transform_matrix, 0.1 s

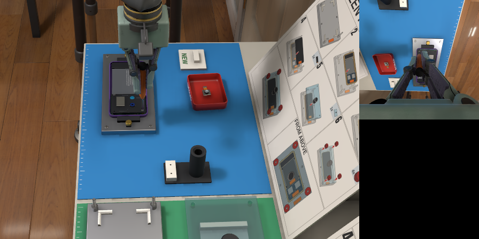R 742 58 105, 0 0 -100, 8 -100 0, 9. Camera 1552 73 851, -69 5 -72, 2 100 5
matrix: 0.997 0.075 0.004 0.742 0.075 -0.997 0.004 0.058 0.005 -0.004 -1.000 0.105; gripper: 0.009

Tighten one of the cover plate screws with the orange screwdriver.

matrix: 0.987 0.162 0.004 0.743 0.162 -0.987 0.005 0.058 0.005 -0.004 -1.000 0.108; gripper: 0.000
